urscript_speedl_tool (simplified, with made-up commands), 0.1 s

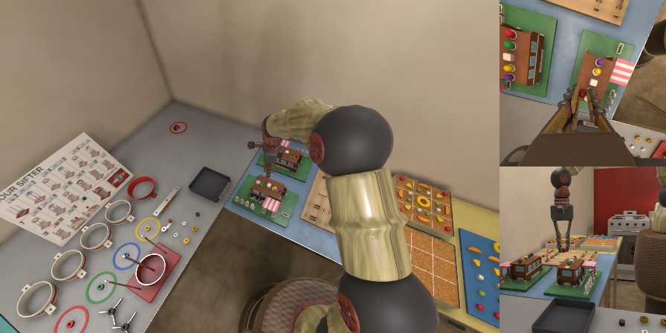R 86 762 523, 1 100 0, -14 0 -99, 16. Base. Camera 935, 0 81 59, 100 0 0

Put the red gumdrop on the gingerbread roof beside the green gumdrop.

speedl(in_tool([-0.116, 0.040, 0.093, 0.00, 0.00, 0.00]), a=5)
rq_move(228)
set_base([0.000, 0.000, 0.00])
